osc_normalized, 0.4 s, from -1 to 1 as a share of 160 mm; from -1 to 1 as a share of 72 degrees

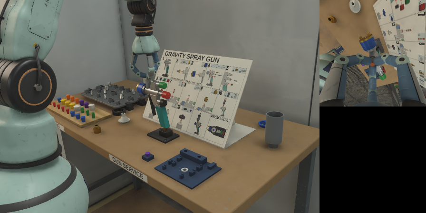R 426 103 992, 0 0 -100, 58 -82 0, 6, tips 0 -11 132, 9 5 132, -10 6 132. Base. Camera -231 -690 1268, 62 70 -35, 73 -68 -7

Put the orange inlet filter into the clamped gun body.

[0.001, 0.001, -0.041, 0.000, 0.000, 0.000, 1.00, 0.000, 0.000, 0.000, 0.000, 0.000, 0.000, 0.000, 0.000, 0.000, 0.000, 0.000, 0.000]
